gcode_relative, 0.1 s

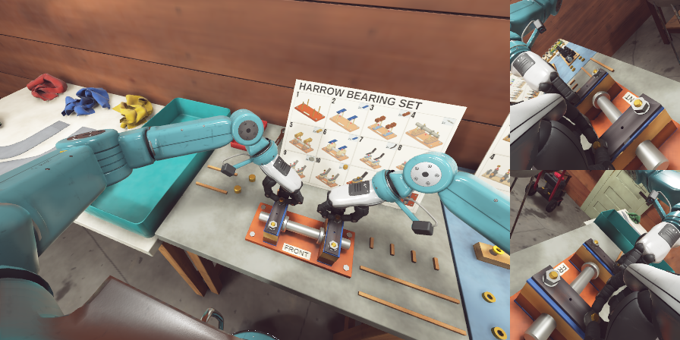R 444 -63 82, 0 -1 -100, -7 100 -1, 5, tips 14 33 107, 19 61 109, 7 45 63. L 446 77 83, 1 0 -100, 6 100 0, 5, tips 22 -33 107, 18 -61 109, 7 -45 63. Base. Camera 127 28 565, 61 24 -75, 36 -93 0

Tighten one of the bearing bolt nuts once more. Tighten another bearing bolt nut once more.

T1 G91 G1 X0.5 Y0.0 Z0.3 A0.0 B0.0 C-0.3 S7.6
T1 M100 (thumb) -0.1 -1.2 0.1
T1 M100 (index) 0.0 1.1 0.1
T2 G91 G1 X0.4 Y0.9 Z2.6 A0.0 B0.0 C0.0 S8.0
T2 M100 (thumb) 0.0 1.3 0.1
T2 M100 (index) -0.5 -1.1 0.1
